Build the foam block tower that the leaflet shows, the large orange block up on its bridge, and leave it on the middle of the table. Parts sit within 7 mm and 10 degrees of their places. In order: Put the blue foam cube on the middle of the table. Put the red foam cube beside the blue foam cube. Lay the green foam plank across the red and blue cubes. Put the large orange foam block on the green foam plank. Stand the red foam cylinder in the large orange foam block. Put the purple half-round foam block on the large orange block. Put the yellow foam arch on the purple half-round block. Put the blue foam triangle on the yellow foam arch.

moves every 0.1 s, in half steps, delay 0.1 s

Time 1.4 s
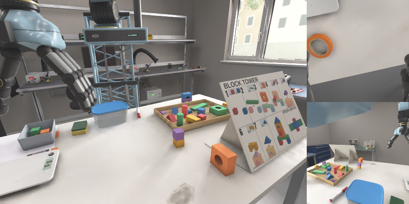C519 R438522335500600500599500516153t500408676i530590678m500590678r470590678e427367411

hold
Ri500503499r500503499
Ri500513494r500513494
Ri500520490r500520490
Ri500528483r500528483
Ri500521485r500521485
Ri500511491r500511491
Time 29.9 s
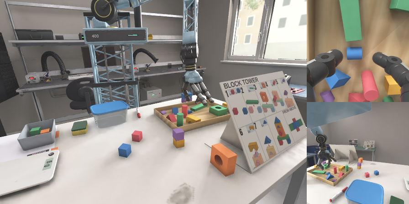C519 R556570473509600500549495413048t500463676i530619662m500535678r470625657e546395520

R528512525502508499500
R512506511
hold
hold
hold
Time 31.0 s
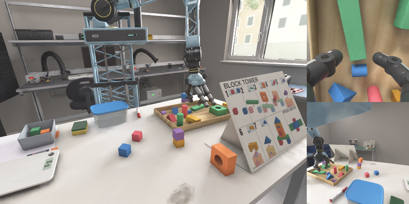C519 R562575478509600500544496411048t500463676i530619662m500535678r470625657e548399521

R500536500
R500528500t500501500m500499500
R500516500t500505500m500495500
R500508500m500492500
Rm500496500
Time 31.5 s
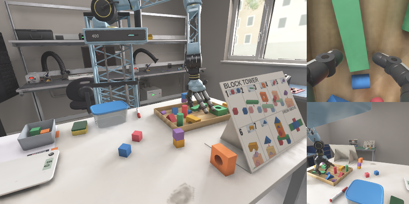C519 R562584478508600501543497410046t500464676i530619662m500533678r470625657e550407520

Rt500504500m500496500
Rt500504500m500497500
R501502498499500498500t500504500
Rt500505500
Rt500501500
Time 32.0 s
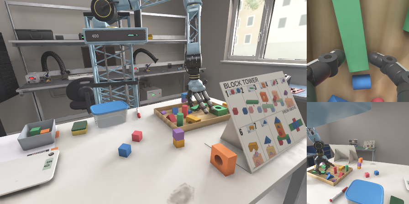C519 R562584479508600501543497410036t500468676i530619662m500527678r470625657e550407519

R500504500t500503499i500504496m500494499r500497502
Rt500506498i500501500m500490497r500493506
Rt500507498i500496503m500489497r500493506
R499490498t500508498i500494505m500490497r500492506
R498466494i500492506r500492506e491470505
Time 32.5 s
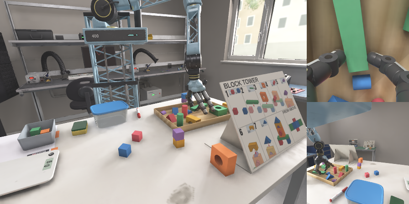C519 R562584479509600501543498410032t500469675i530618663m500524677r470619661e550407519

R490436486i500492505r500492506e482444503
R475416474500494500500i500494504r500492505
R460410458500490500500i500494503r500492505
R449416442500488500500i500493504m500490497r500492505
R438432433501488502500r500492505
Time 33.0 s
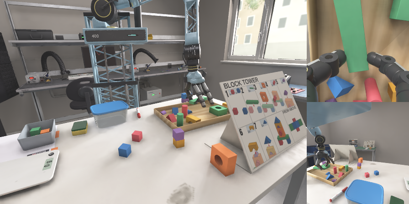C519 R556566472509600501547497412031t500470675i530605671m500524677r470606671e544390517

R432448427501488502500i500494503r500493504e485464458
R427468420499488502500
R422484417499488502500
R422494415501488502500i500496502
R421498411500488500500e503520434
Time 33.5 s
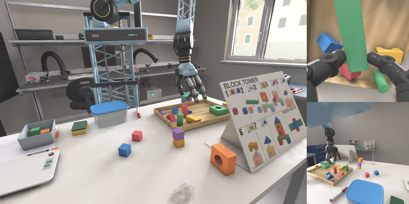C519 R541557456509600501555497417031t500470675i530599675m500524677r470599675e542385507

R419500414500488500500e503524434
R421500418499488502500e500526431
R422498415499488502500e499522427
R421500413501488502500e496526424
R422500415500488500500e493528421
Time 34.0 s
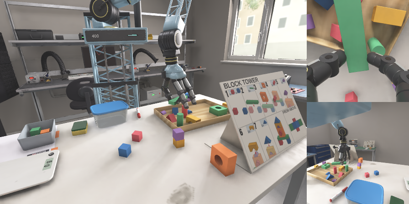C519 R521556435508600502564497423031t500470675i530596676m500524677r470598675e542390490

R422500415500488500500e488526418
R422500415498488501500e483526415
R422500415498488501500e482530420
R422500415498488501500e477528419
R422500415500488500500e475530418
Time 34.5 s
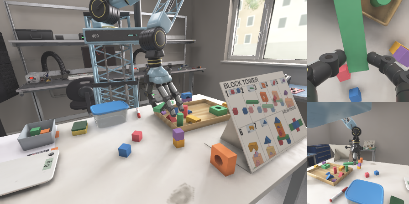C519 R501556413507600503572497431031t500470675i530596676m500524677r470598675e539397469

R422504415500490500500e470530415
R422510415500488500500e468536416
R423520419498488501500e467542418
R426534422498488501500e464554417
R435546430498490501500e467560424
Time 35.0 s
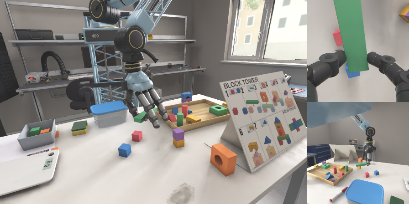C519 R482558392507600504579497439031t500470675i530596676m500524677r470598675e531405448

R446552441500490500500
R462550457498492501500
R475542474498494501500
R488528487
R495514497
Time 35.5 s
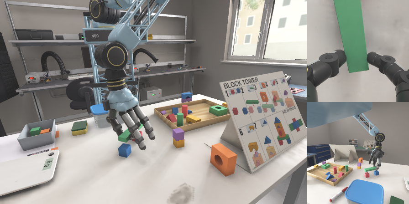C519 R470570379506600504584497445031t500470675i530596676m500524677r470598675e524419433

hold
hold
R500498500
hold
hold
R499508498501498498500
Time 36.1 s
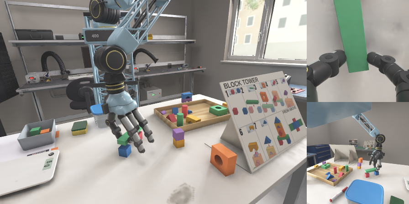C519 R469572379506600504584497446031t500470675i530596676m500524677r470598675e523420432

R499518498503496497500e495522489
R499522498
R500518500504498499500t500505499i500499500m500492498r500499500
R500510500t500502500m500497500
Rt500499500i500501500m500501500r500501500
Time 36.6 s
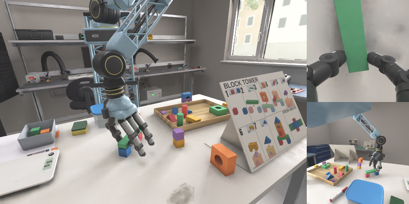C519 R469576379507600506585497447032t500470675i530595676m500524677r470598675e522424430

R498502501i500501500r500501500
Rt500499500
Rt500499500m500501500
Rt500497500m500503500
R500500500t500493500i500509495m500509500r500508495
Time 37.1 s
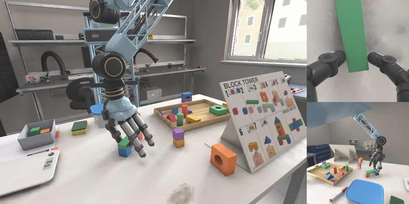C519 R469576379508599507585497448036t500468675i530596676m500526678r470599675e522424429

Rt500494500i500516491m500508500r500514491
Rt500497500i500520487r500516490
Ri500516489r500516489
R502486499i500513490r500513490
R506462498i500509493
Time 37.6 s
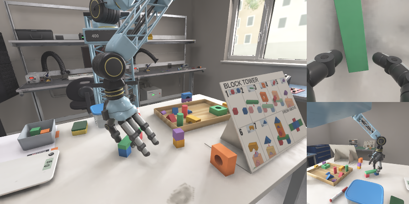C519 R469576379508599507585497447049t500462676i530617663m500535678r470618663e522424429

R529442491499506498500t500496500m500504500r500505496e511454524
R560440484501514498500t500493500i500503498m500508500e519456534
R591454475503522497500t500490500m500511500r500501499e521466535
R606474470505524496500t500488500m500512500e519482530
R612488468505526494500t500489500i500501499m500510500r500502498e518498524
